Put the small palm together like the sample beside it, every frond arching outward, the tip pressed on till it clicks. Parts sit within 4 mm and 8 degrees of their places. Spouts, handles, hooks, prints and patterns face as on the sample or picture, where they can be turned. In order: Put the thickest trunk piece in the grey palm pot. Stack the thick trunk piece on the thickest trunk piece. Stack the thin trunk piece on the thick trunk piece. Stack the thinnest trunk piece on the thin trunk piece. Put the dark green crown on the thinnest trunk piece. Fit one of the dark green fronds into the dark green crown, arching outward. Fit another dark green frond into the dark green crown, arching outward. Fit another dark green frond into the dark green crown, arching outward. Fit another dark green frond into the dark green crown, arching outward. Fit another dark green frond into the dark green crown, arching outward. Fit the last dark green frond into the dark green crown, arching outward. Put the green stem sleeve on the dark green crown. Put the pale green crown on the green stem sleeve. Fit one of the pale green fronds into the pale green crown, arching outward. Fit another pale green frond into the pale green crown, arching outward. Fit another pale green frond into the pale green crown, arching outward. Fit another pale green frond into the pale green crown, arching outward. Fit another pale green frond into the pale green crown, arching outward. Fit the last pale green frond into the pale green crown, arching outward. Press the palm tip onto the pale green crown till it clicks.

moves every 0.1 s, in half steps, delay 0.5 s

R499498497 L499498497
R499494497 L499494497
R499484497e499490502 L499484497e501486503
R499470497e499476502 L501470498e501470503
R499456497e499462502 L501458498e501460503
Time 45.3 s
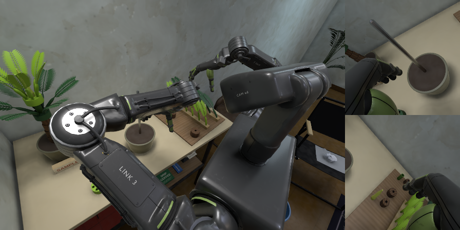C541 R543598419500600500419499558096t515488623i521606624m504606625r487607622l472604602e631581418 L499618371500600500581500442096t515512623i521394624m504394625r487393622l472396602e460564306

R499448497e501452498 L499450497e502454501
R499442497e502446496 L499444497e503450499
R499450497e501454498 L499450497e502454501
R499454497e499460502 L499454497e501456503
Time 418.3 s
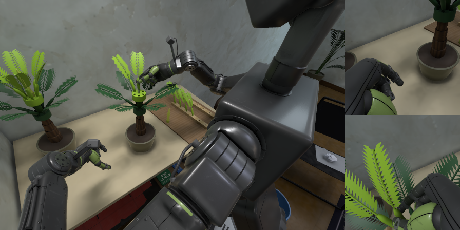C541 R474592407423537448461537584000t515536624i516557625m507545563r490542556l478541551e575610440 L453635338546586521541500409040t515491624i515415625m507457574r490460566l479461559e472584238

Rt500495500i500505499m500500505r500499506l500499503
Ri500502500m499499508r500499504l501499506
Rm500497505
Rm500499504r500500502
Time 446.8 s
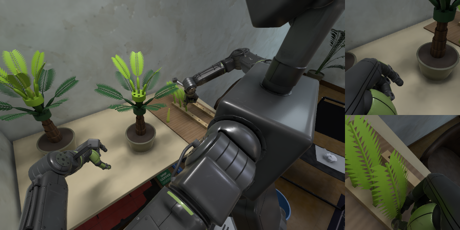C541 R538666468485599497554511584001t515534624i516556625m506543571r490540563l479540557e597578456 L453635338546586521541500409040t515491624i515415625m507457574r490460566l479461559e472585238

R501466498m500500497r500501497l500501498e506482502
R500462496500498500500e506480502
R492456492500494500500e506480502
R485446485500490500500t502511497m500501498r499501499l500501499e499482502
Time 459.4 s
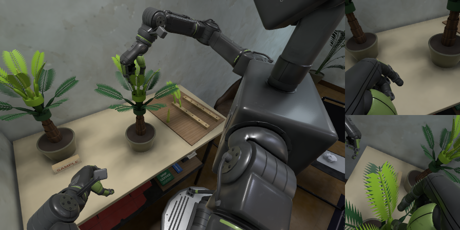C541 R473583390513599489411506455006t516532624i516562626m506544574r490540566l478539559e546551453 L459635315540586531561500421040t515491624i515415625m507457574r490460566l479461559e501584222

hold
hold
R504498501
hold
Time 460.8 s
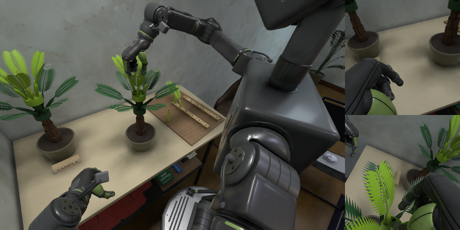C541 R475578394513599491410508456011t515528625i515565626m506544574r490540566l478539559e547550455 L460635314539586532562500422040t515491624i515415625m507457574r490460566l479461559e503584221

R529486610525524481500e523482503
R525510612525524481500e516494505
R520536609525522481500e514506508
R517552606524522478500
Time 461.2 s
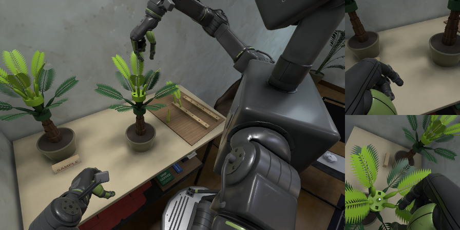C541 R482564410520598503407520470012t515528625i515566626m506544574r490540566l478539559e553541455 L460635314539586532562500422040t515491624i515415625m507457574r490460566l479461559e504584221

R514568597523524477500
R512576590521524479500
R508584585520522477500
R508590582520522475500
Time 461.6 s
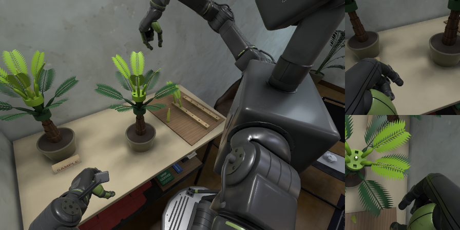C541 R488563434535592515407537493012t515528625i515566626m506544574r490540566l478539559e558537456 L460635314539586532562500422040t515491624i515415625m507457574r490460566l479461559e503585221

R507594576520522475500e465528493
R507596573517522475500e460532490
R506598570517524475500e452540483
R506600568514522475500
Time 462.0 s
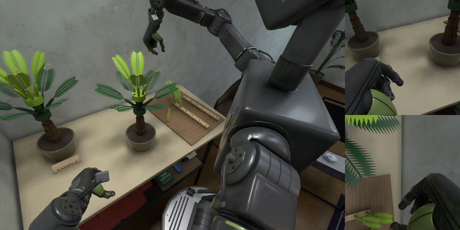C541 R492578456554582521416551516012t515528625i515566626m506544574r490540566l478539559e558541458 L460635314539586532562500422040t515491624i515415625m507457574r490460566l479461559e503584221

R507602566511518479500
R508602565509516482500
R511604561506510489500
R513600555504504495500
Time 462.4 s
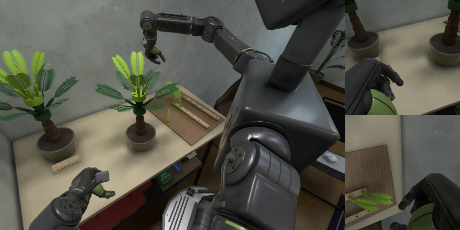C541 R494599473573566519433564537012t515528625i515566626m506544574r490540566l478539559e552548457 L460635314539586532562500422040t515491624i515415625m507457574r490460566l479461559e504584221

R516588548
R516572538
R516550525
R513532515
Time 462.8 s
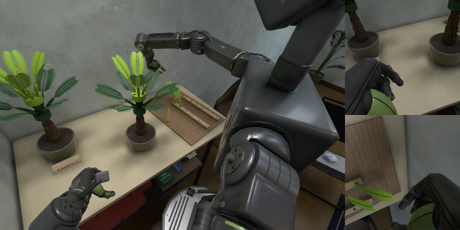C541 R496621487585551512450570551012t515528625i515566626m506544574r490540566l478539559e540561451 L460635314539586532562500422040t515491624i515415625m507457574r490460566l479461559e504584221

R507514508
R504504501
hold
hold
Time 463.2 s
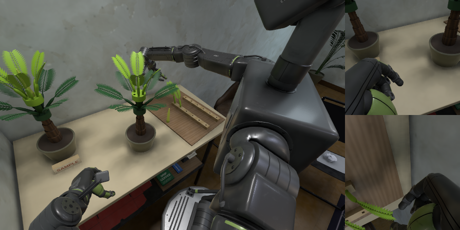C541 R499639497586550511452571552012t515528625i515566626m506544574r490540566l478539559e533575445 L460635314539586532562500422040t515491624i515415625m507457574r490460566l479461559e504584221

hold
hold
R502498497
R504498495
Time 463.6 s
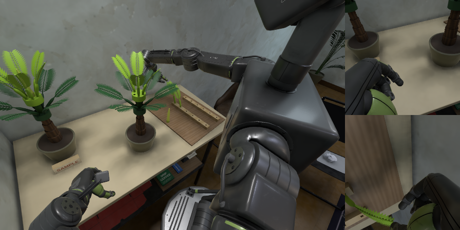C541 R501642498586550512452570552012t515528625i515566626m506544574r490540566l478539559e532579443 L460635314539586532562500422040t515491624i515415625m507457574r490460566l479461559e504584221

hold
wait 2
R511502496499498502500
R523506493499496502500e536478538
R532508494499496502500e545480540
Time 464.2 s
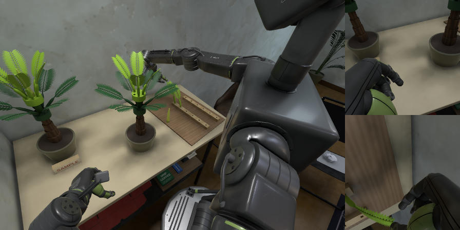C541 R500642498586550512451570552012t515528625i515566626m506544574r490540566l478539559e533578444 L460635314539586532562500422040t515491624i515415625m507457574r490460566l479461559e504584221

R532512497e536492528
R526512500500498500500
R519508502
R512504501
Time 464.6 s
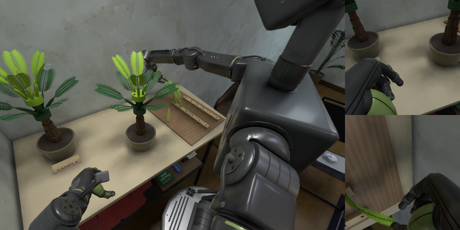C541 R501643498585551513451570552012t515528625i515566626m506544574r490540566l478539559e535578446 L460635314539586532562500422040t515491624i515415625m507457574r490460566l479461559e504584221

hold
hold
hold
Rt500507500i501494500
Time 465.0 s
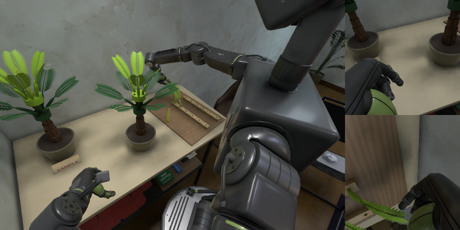C541 R507645497585551515449570550012t515528625i515566626m506544574r490540566l478539559e543574453 L460634314539586532562500422040t515491624i515415625m507457574r490460566l479461559e504584221

hold
Rt500507500i500494500
Rt500506500i500494500
Rt500506500i500494500
Rt500506500i501493500
Rt500506499i501493499
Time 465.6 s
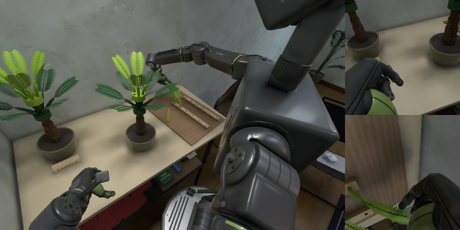C541 R508646498585551515449570550011t515529625i515565626m506544574r490540566l478539559e544575454 L460635314539586532562500422040t515491624i515415625m507457574r490460566l479461559e504584221

Rt500506498i501493498m500500499
Rt501510496i502490496m500500497r500501498l501500498
Rt501513495i502487495r500500497
Rm500500497l501501497
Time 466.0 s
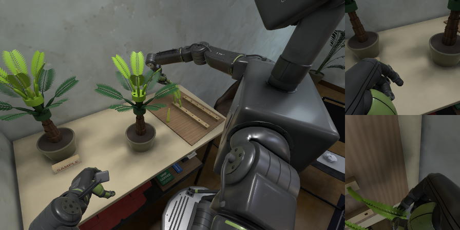C541 R508646498585551515449570550000t515537625i516557626m506544574r490540566l478539559e544575454 L460635314539586532562500422040t515491624i515415625m507457574r490460566l479461559e504584221

Rm500500497r500500497
Rm500500497r500500497l501500498
R503490500m500500497l500500498
R503478500m500500497r500500497l500500498
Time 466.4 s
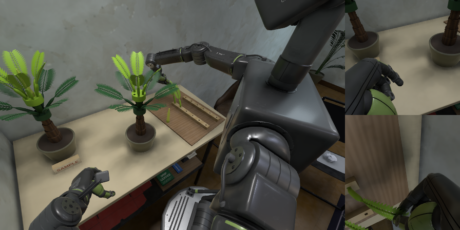C541 R508646498585551515449570550000t515540625i516553626m506544573r490540565l478539559e544575454 L460635314539586532562500422040t515491624i515415625m507457574r490460566l479461559e504584221

R500468497
R495466496m500500497r500501497l500501498
R483472489
R461478478m500500497r500501498l500501498
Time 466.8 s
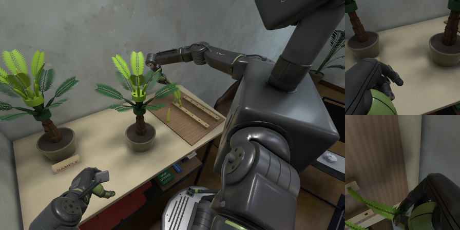C541 R508646498585551515449570550000t515541624i516553626m506544570r490540562l479540556e544575454 L460635314539586532562500422040t515491624i515415625m507457574r490460566l479461559e504584221

R438472465
R427454457
R430432454t502512496m500501499r499501499l500501499
R441412455
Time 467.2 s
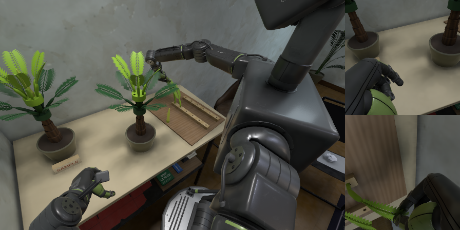C541 R507640497585551515449570550000t515541624i516553626m506544566r490540559l479540554e545572455 L460634314539586532562500422040t515491624i515415625m507457574r490460566l479461559e504584221

R459402458
R473394459r500502499
R483390459e491438483
R492388458e495436486
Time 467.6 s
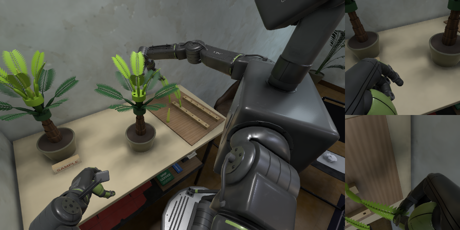C541 R497636492585551515449570550000t515541624i516553626m506544564r490541557l478541552e534571446 L460635314539587531562500422040t515491624i515415625m507457574r490460566l479461559e504584221

R497390455500496500500
R501394450500490500500
R503392447500482500500
R508394440500470500500e529428502
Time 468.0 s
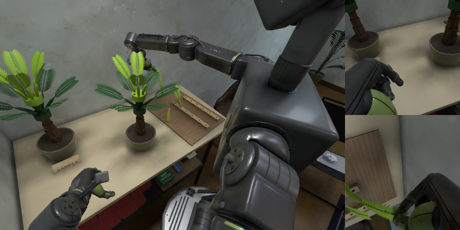C541 R484613481585551515449570550000t515541624i516553626m506545563r490542556l478542551e526563439 L460635314539586532562500422040t515491624i515415625m507457574r490460566l479461559e504584221

R508398433500462500500e533412493
R508404428500458500500e532412482
R505408421500456500500e528420474
R503416414500456500500e525426464
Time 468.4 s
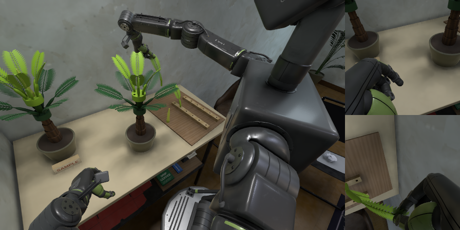C541 R482589471584551518447570548000t515541624i516553626m506545563r490543556l478542551e528548438 L460635314539586532562500422040t515491624i515415625m507457574r490460566l479461559e504584221

R498424408499458502500e518436461
R494432402499458502500e513444454
R490442399499456502500e507450448
R483454394500456500500e500464447
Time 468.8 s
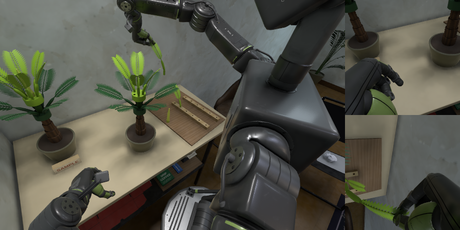C541 R482567458575551541435569533000t515541624i516553626m506545563r490543556l478542551e536530437 L460634314539586532562500422040t515491624i515415625m507457574r490460566l479461559e504584221

R477468392499456502500e488476450
R471482390499456502500e481486453
R466496393499456502500e477496452
R462510395499456502500e471502452
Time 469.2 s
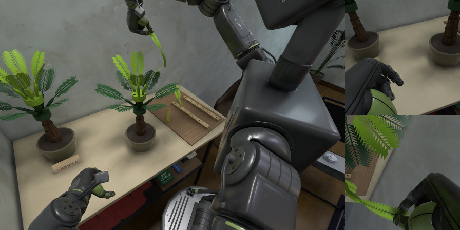C541 R480550438557552564428568509000t515541624i516553626m506545563r490543556l478542551e540515429 L460635314539586532562500422040t515491624i515415625m507457574r490460566l479461559e504584221

R460524401499458502500e469510456
R458538410499460502500e462522464
R462550425499464502500e461530475
R470554447499474502500
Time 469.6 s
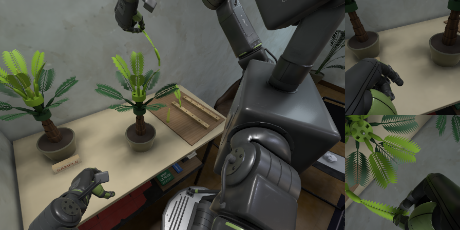C541 R474543414532552579428568485000t515541624i516553626m506545563r490543556l478542551e539509418 L460635313539586532562500422040t515491624i515415625m507457574r490460566l479461559e503584221

R482550468499484502500
R491540483500492500500
R498522493
R501508498
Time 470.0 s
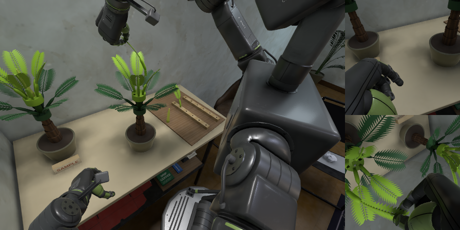C541 R463548392505552585437567462000t515541624i516553626m506545563r490543556l478542551e532511409 L460635313539586532562500422040t515491624i515415625m507457574r490460566l479461559e503585221

R504500501499500502500
hold
hold
hold
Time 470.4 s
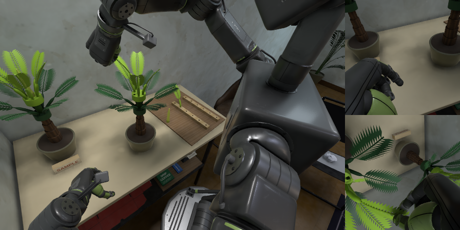C541 R457559383493552585442567454000t515541624i516553626m506545563r490543556l478542551e527516406 L460635314539586532562500422040t515491624i515415625m507457574r490460566l479461559e503584221

R503498502
R504498505
hold
hold
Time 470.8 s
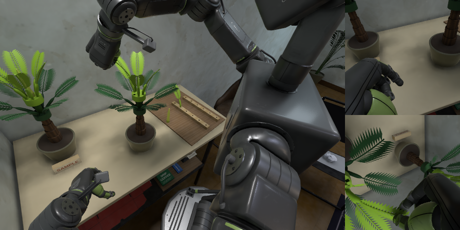C541 R457560383492552585442567453000t515541624i516553626m506545563r490543556l478542551e526517406 L460635314539586532562500422040t515491624i515415625m507457574r490460566l479461559e503584221

hold
R503502500499498502500t502514495i502486495
R502506497498496503500t502515494i503485494
R504508498496498505500
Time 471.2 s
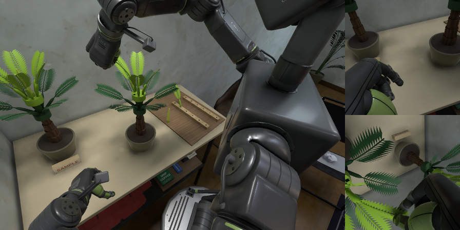C541 R457560383492553585442567453000t515541624i516553626m506545563r490543556l478542551e526517407 L460635313539586532562500422040t515491624i515415625m507457574r490460566l479461559e503584221

R504506501
R503502502499498502500
hold
hold
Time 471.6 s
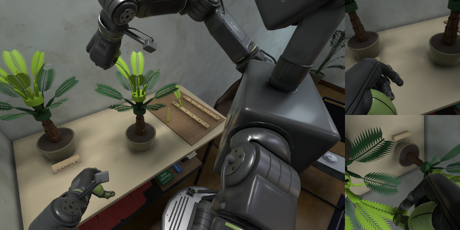C541 R457561383491553584442566452000t515541624i516553626m506545563r490543556l478542551e526517407 L460635313539586532562500422040t515491624i515415625m507457574r490460566l479461559e503584221

R503498502498504509500
R503498502498506516500
R503496502497504518500
R504498501497504518500
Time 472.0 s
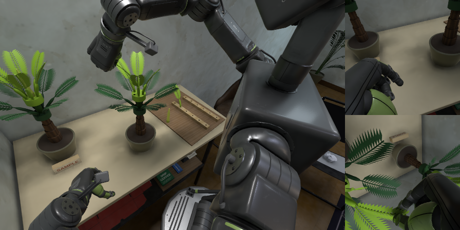C541 R457562383489554583442564450000t515542624i518553626m506545563r490543556l478542551e527517409 L460635314539586532562500422040t515491624i515415625m507457574r490460566l479461559e503584221

R504500501499504512500
R503502502t503514495
R502504501e501498496
R502508501
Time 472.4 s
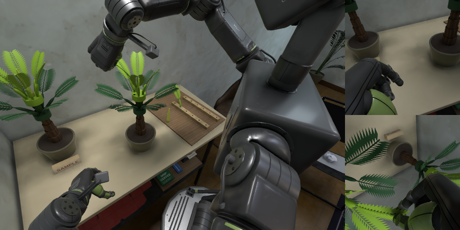C541 R457562383487554583436559451000t515542624i518553626m506545563r490543556l478542551e528517410 L460635314539586532562500422040t515491624i515415625m507457574r490460566l479461559e503584221

R503510500500498493500
R501510498500496487500
R500508500500498490500
R502508501
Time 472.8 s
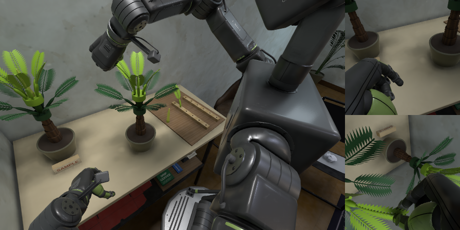C541 R457563383485554583431554452000t516542624i518553626m506545563r490543556l478542551e529516412 L460635314539586532562500422040t515491624i515415625m507457574r490460566l479461559e503584221

hold
hold
hold
R506506505502502501500t504518493i501482492
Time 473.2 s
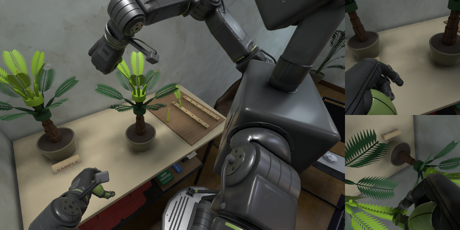C541 R456565382487555583435558451000t516541624i518553626m506545563r490543556l478542551e528517410 L460635313539586532562500422040t515491624i515415625m507457574r490460566l479461559e503584221

R506510505500504503500t505519493
R505514504t504519492i501481491
R506516505
R506516505
R505514504
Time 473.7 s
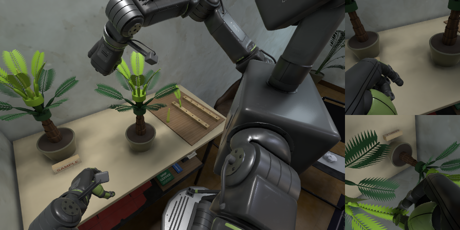C541 R456566382487555583435559451000t516541624i518553626m506545563r490543556l478542551e527517410 L460635313539586532562500422040t515491624i515415625m507457574r490460566l479461559e503584221

R505512504t506519492i502482492
R505510504501500498500
R505510504
hold
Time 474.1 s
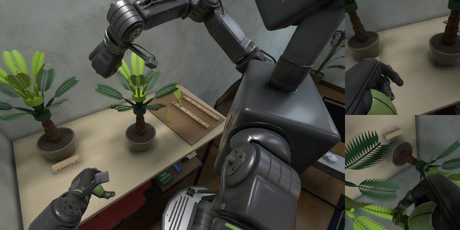C541 R456568382488554583434558453000t516542624i519552626m506545563r490543556l478542551e527518410 L460635313539586532562500422040t515491624i515415625m507457574r490460566l479461559e503585221

R505502506500502500500
R507496508499502502500
R505496506
hold
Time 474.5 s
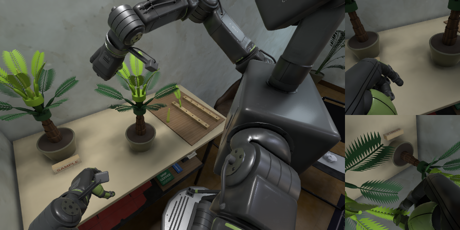C541 R457570382488554583434558453000t514541624i516552625m506545563r490543556l478542551e526519410 L460635313539586532562500422040t515491624i515415625m507457574r490460566l479461559e503585221

hold
hold
Rt504510497i502491497
Rt499500500i500499500
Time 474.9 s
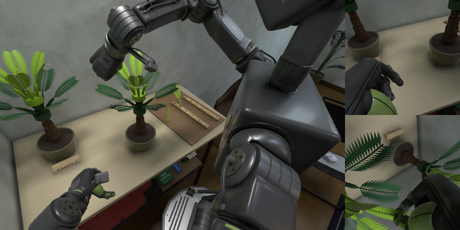C541 R457570382488554583433558453000t515541624i516552625m506545563r490543556l478542551e526519410 L460635313539586532562500422040t515491624i515415625m507457574r490460566l479461559e503585221

Rt500498500i500502500
Rt500496500i499504500
Rt501490500i498510499m500500502r500499502l500499501
Rt501486500i498514499m500498506r500496504l501498505
Rt501490500i499510500m500499504r500499505l500499503
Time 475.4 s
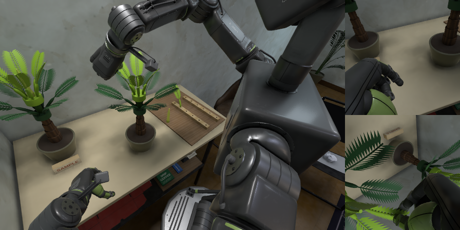C541 R457570383488554583433558453000t515541624i516553626m506545563r490543556l478542551e526519411 L460635313539586532562500422040t515491624i515415625m507457574r490460566l479461559e503584221

Rm500499507r500499503l501498505
Rm500500505r500501505l501499504
Rm500500505
Rl500500502
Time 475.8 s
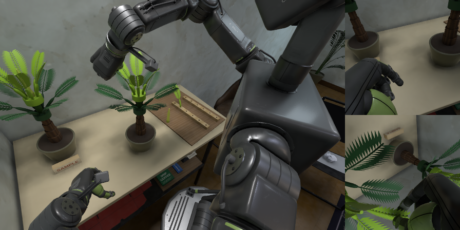C541 R457570383489554583433558453000t514537624i516557626m506545563r490543556l478542551e526519411 L460635314539586532562500422040t515491624i515415625m507457574r490460566l479461559e503584221

Rm500500502r500500502l500500502
R504492495t500501500l500500501
R505486484r500499501
R505482474r500499501
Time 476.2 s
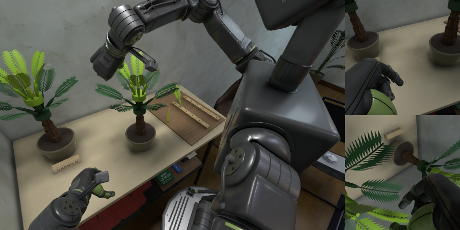C541 R457570383488554583433558453013t515527624i515567626m506543571r490541561l479539557e526519411 L460635314539586532562500422040t515491624i515415625m507457574r490460566l479461559e503584221

R506480472
R509474472e493500480
R512462474e499494479
R521450496e513480493
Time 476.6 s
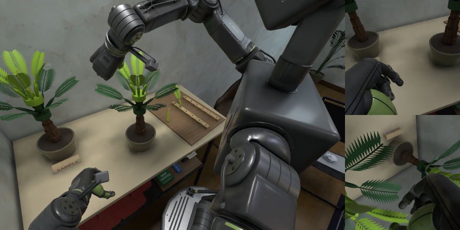C541 R457569382488554583433558453013t515527624i515567626m507543574r490541565l479539560e526518410 L460635314539586532562500422040t515491624i515415625m507457574r490460566l479461559e503584221

R531440532e532472524
R539442570e543474556
R541452597e549484573
R540466609498506499500e548494575
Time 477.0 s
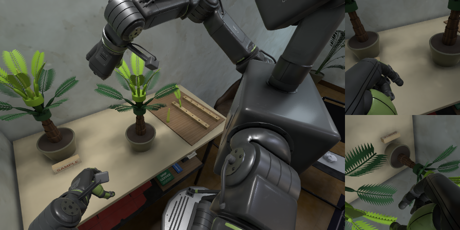C541 R458564375488554583433558453013t515528624i515567626m507543574r490540566l479539560e525518406 L460635313539586532562500422040t515491624i515415625m507457574r490460566l479461559e503584221

R534482610498514496500e542502567
R531494610496524495500e535508557
R530506609496532492500e526512548
R529516610495538491500e520518543
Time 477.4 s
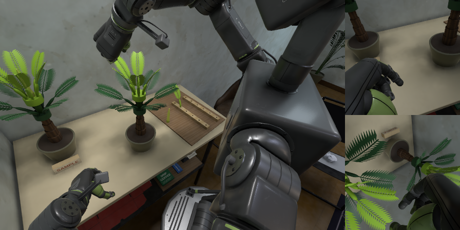C541 R463554382488554583433558453012t515528624i515567626m507543574r490540566l479539560e532512411 L460635313539586532562500422040t515491624i515415625m507457574r490460566l479461559e503584221

R527526612493544492500e515522539
R529536610493546492500e512526537
R529544606493546492500e509530537
R529554600490544493500e508534536
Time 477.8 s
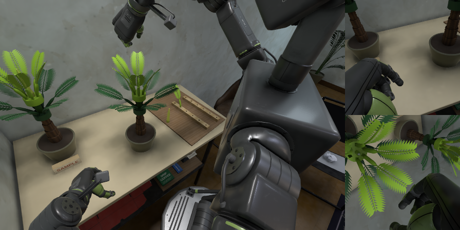C541 R472550409501556583429559461012t515528624i515567626m507543574r490540566l479539560e542512427 L460635314539586532562500422040t515491624i515415625m507457574r490460566l479461559e503585221

R527562596489544494500
R526568594491544495500
R529572590491544495500
R530578586490544497500
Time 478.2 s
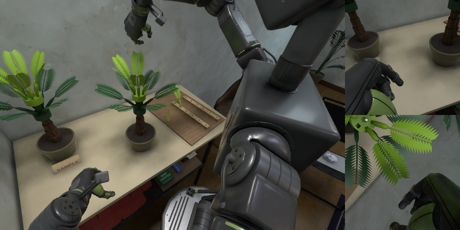C541 R478557433531559574424562482012t515528624i515567626m507543574r490540566l479539560e546517437 L460635314539586532562500422040t515491624i515415625m507457574r490460566l479461559e503584221

R529580580490544500500
R531584577490544500500
R532588573489544501500
R533592568489544501500
